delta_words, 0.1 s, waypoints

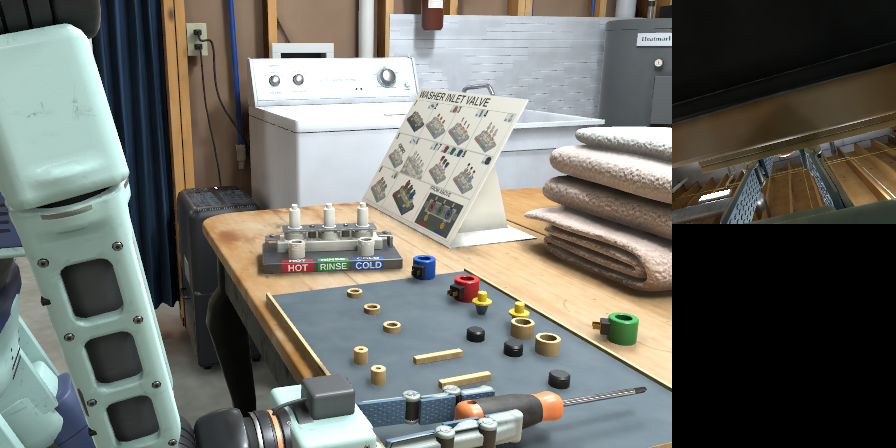R 128 310 527, 94 4 34, -34 0 94, 32. Camera 1112, 0 25 97, 100 0 0

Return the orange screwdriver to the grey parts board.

R down 8 away 1 tipleft 1 close 32
